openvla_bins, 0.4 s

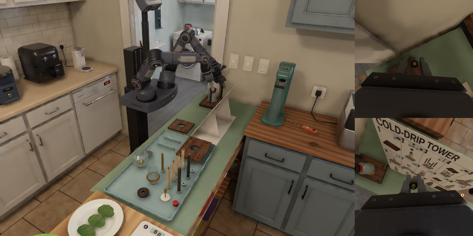R 242 -205 1676, 35 80 49, 1 52 -86, 15. L 384 -270 2055, 44 60 67, 51 45 -74, 31. Base. Camera 1817, 2 -86 -51

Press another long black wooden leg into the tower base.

129 127 134 128 128 128 1 129 90 104 128 128 128 71 128 128 128
